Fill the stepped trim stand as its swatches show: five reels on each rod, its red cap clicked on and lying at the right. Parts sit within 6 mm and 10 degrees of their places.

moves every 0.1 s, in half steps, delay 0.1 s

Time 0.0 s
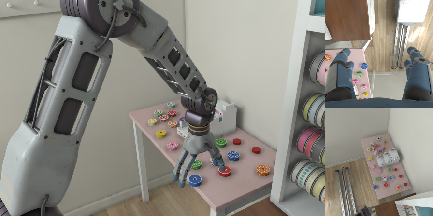C526 R525641424499600500411499455126t518426647i518574647m482574647r482426647e477509379

hold
B501500498
B504500494
B509500487
B514500480
B518501473
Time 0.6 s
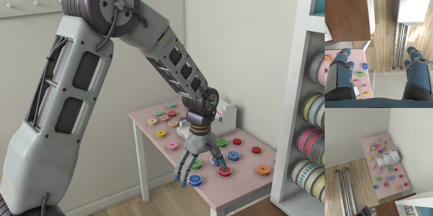C526 R526641424499600500410499456126t518426647i518574647m482574647r482426647e478509380

B522501466
B527501460
B533503454
B538505448
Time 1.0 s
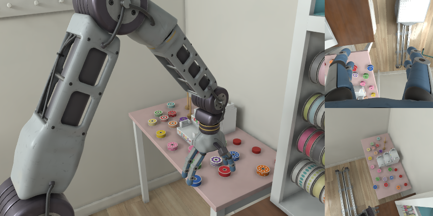C526 R533641425499600500406499465126t518426647i518574647m482574647r482426647e481509385

B542506443
B546509438
B551512433
B555516429
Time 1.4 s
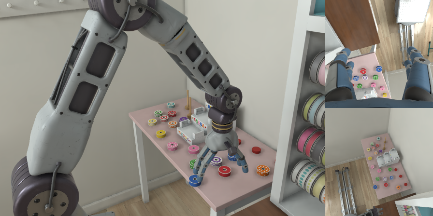C526 R542641425499600500402499481126t518426647i518574647m482574647r482426647e485509395

B558520426
B561524423
B563529419
B563535417
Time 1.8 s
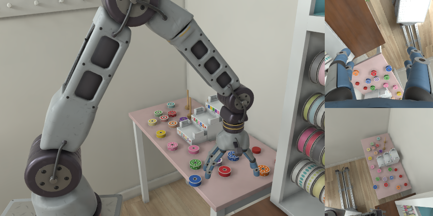C526 R550641424499600500400499505126t518426647i518574647m482574647r482426647e487509410

B563540415
B562544415
B560548414
B557552414
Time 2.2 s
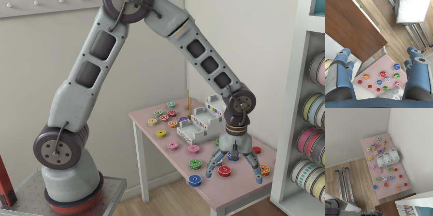C526 R550641421499600500404499527126t518426647i518574647m482574647r482426647e485509419

B553555414
B548557416
B542557418
B537557420
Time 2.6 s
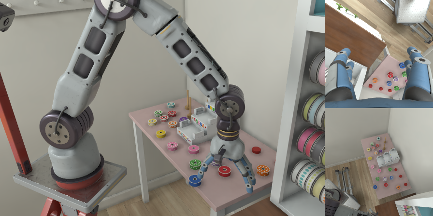C526 R542641415499600501413499550126t518426647i518574647m482574647r482426647e479509430

B533556422
B528555425
B522553429
B517549433
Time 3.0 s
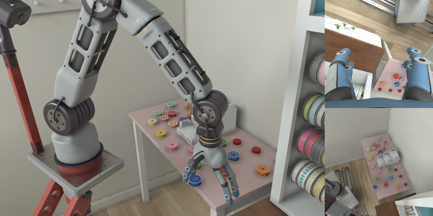C526 R529641408499600501427499568126t518426647i518574647m482574647r482426647e470509436

B514545438
B511541443
B507537449
B505532454
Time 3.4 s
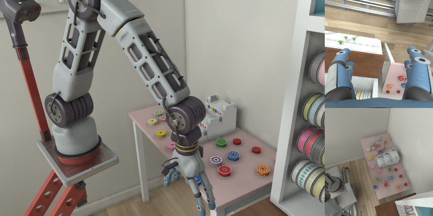C526 R511641400500600501442499581126t518426647i518574647m482574647r482426647e458509440

B504526460
B502522467
B501518473
B501513480
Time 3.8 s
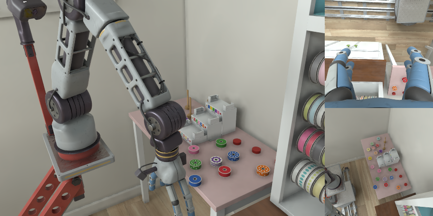C526 R500641395500600501451499587126t518426647i518574647m482574647r482426647e452509441

B500508487
B500504494
hold
hold
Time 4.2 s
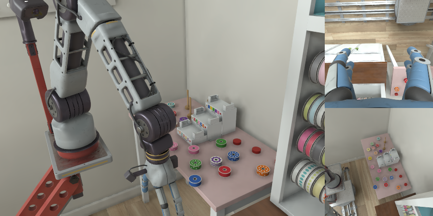C526 R496641394500600501454499589126t518426647i518574647m482574647r482426647e451509441

hold
R505502518500506500500t500502500i500498500m500498500r500502500
R512502537500514498500t500506500i500494500m500494500r500506500
R519504561500526498500t500509500i500491500m500491500r500509500
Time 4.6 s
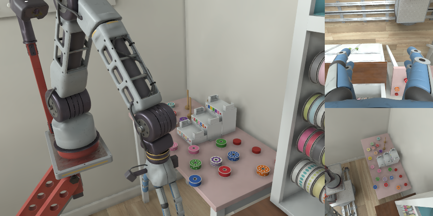C526 R497641395500600501456499590126t518427647i518573647m482573647r482427647e451509441

R522506575502534498500t500510500i500490500m500490500r500510500
R522506581502538498500t500510500i500490500m500490500r500510500
R522504577502538496500t500507500i500489500m500489500r500511500
R522504573500538496500t500506500i500489500m500489500r500511500
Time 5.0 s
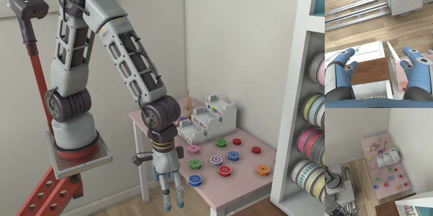C526 R501642412501600501480500598104t518440647i518560647m482560647r482440647e453506450

R522504569500538496500t500505500i500489500m500489500r500511500
R520504565502538498500t500506500i500491500m500491500r500509500
R517506563502538498500t500507500i500496500m500496500r500504500
R517504563500538496500t500508500i500497500m500497500r500503500
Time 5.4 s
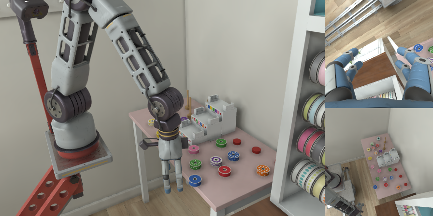C526 R505643424503600500504500600087t518446647i518549647m482549647r482451647e454505455

R517504563500538496500t500501500i500493500m500493500r500507500
R519504561500538496500t500512500i500475497m500475497r500525497
R519504559500538498500t500499500i500500499m500500499r500500499
R517504559500538498500t500501500i500506500m500506500r500494500
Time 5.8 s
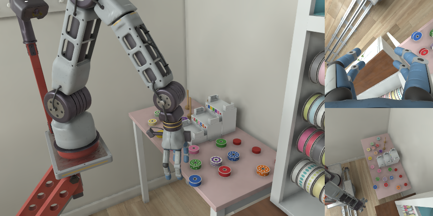C526 R509644437505600498531500595071t518453647i518540647m482540647r482460647e455504462

R517504559500538496500
R517504559500538496500
R517504559498538498500
R519504561498538498500
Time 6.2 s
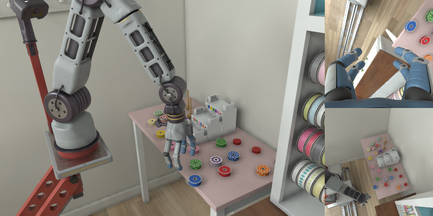C526 R513645450506600495556500583075t518454647i518545647m482545647r482455647e457504468

R519504561500540498500
R519504561500540496500
R519504561498538498500
R517504563498538498500
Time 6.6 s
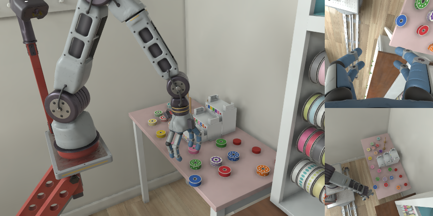C526 R517646462506600492577501564076t518454647i518545647m482545647r482455647e460505475

R519504563498538498500
R522504567498538498500
R522506569498538498500
R522506573498538498500
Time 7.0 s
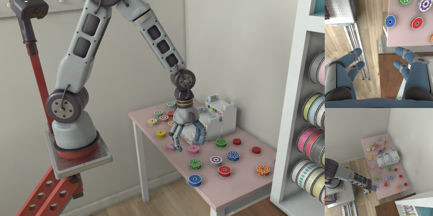C526 R521646476504599488591501541076t518454647i518545647m482545647r482455647e463506482

R522504575498538498500
R524504577498538498500
R522504573498534500500
R517506557500524500500
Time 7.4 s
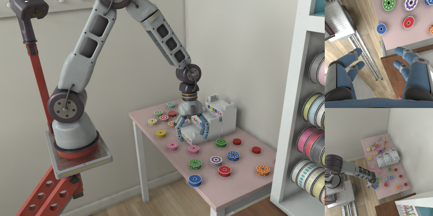C526 R525647491501599485599501514076t518454647i518545647m482545647r482454647e468509491

R512504537500514500500
R505500518500508500500
R502500508
hold
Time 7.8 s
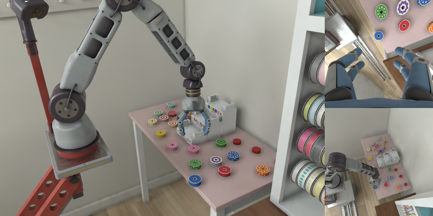C526 R528648500499599484600501501076t518454647i518545647m482545647r482454647e471512496

hold
hold
R502506500
R504516502e508512504
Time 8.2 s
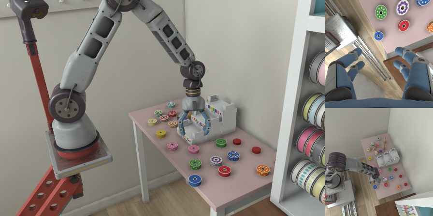C526 R528648500499599484600501501076t518454647i518545647m482545647r482454647e471512496

R506526502e512520507
R506538502e515526509
R500544500e517530509
R502556502e523538511
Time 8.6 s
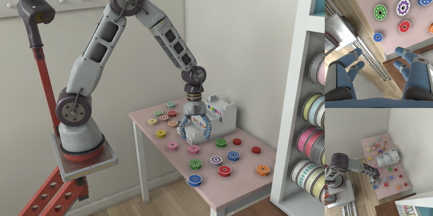C526 R529656501499599484600501501076t518454647i518545647m482545647r482454647e475518498

R500554502e521538509
R498548500e516534507
R498540500e510532505
R500540500e510532505
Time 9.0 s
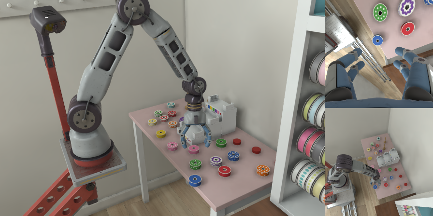C526 R529665501499599484600501501076t518454647i518545647m482545647r482454647e478524499

R500544500e512534505
R498542498e510534505
R498542498e508534506
R500542500e508536506
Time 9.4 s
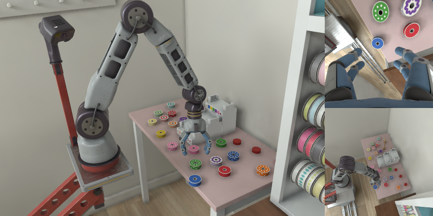C526 R529675501499599484600501501076t518454647i518545647m482545647r482454647e481533501

R498544500e508538506
R498544500e508538504
R498546498e508538504
R498546498e508540504
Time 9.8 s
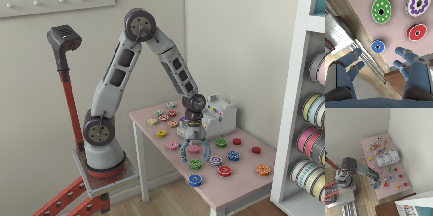C526 R529684501499599484600501501076t518454647i518545647m482545647r482454647e482539502

R498544498e506538504
R498542500e506538504
R498542500e506538504
R498542498e504538502
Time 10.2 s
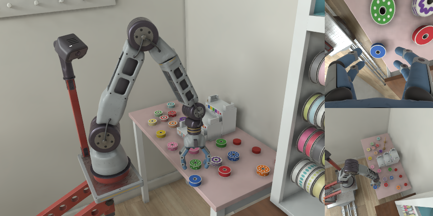C526 R528694500499599484600501501076t518454647i518545647m482545647r482454647e484549503

R498536498e496536500
R498524500e492528500
R498512500
hold
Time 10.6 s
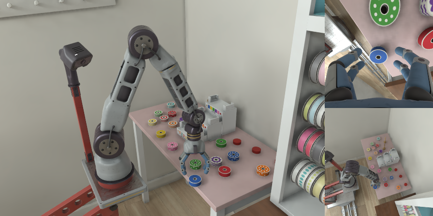C526 R528699500499599484600501501076t518454647i518545647m482545647r482454647e483554503

hold
hold
hold
hold
R502506500
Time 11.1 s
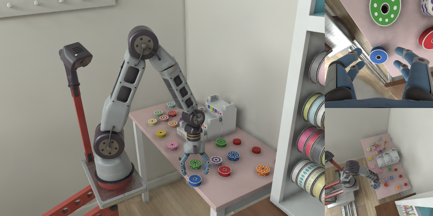C526 R528699500499599484600501501076t518454647i518545647m482545647r482454647e483554503

R502510500
R502512498
R502512498
R502512500502500500500
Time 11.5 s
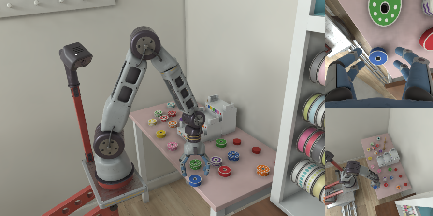C526 R528701500499599484600501501076t518454647i518545647m482545647r482454647e485555503

R502512500
R500512500
R500514500
R500512500
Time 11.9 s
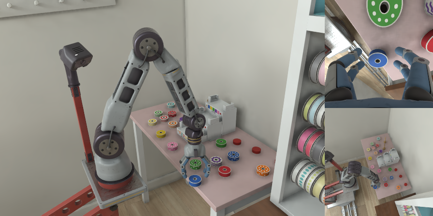C526 R528704500499599485600501501076t518454647i518545647m482545647r482454647e488557503

R500512500
R500512500
R500512500
R500512500
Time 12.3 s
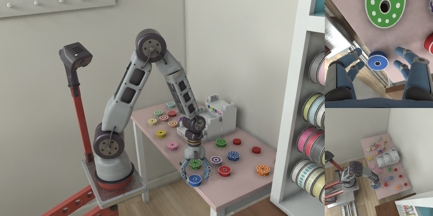C526 R528706500499599485600501501076t518454647i518545647m482545647r482454647e490558503

R500512500
R500512500
R500512500
R500510500
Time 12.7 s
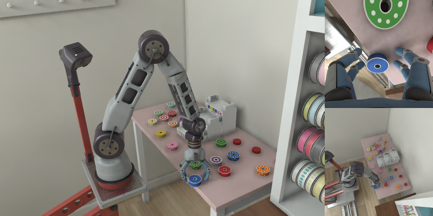C526 R528709500499599485600501501076t518454647i518545646m482545647r482454647e493559504

R500500500
Ri500501501
hold
hold
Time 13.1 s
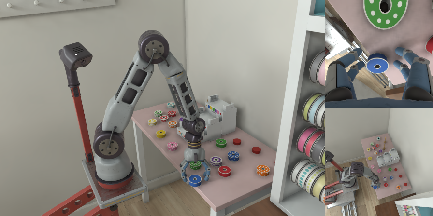C526 R529709500499599485600501501076t518454647i518546647m482545647r482454647e493559504

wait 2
R498500498t500502500i500498500m500498500r500502500
R496498498t500505500i500494500m500494500r500506500
Rt500509500i500491500m500491500r500509500
Rt500511500i500489500m500489500r500511500
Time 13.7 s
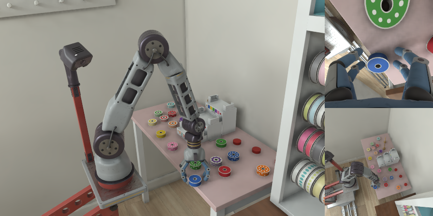C526 R528708500499599485600501501071t518457647i518543647m482542647r482457647e492559504

Rt500511500i500488500m500488500r500512500
Rt500511500i500488500m500488500r500512500
Rt500511500i500488500m500500499r500500499
Rt500511499i500488499m500501499r500499499
